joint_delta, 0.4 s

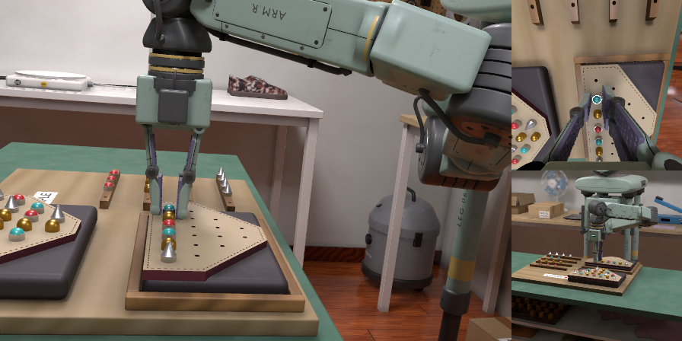R joints -72 107 74 106 69 100 55, 661 125 70, 0 0 -100, -100 5 0, 18. Torso joints 552. Camera 671 789 258, -16 -96 -21, -99 15 9

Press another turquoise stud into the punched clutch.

R507520477490475517491501
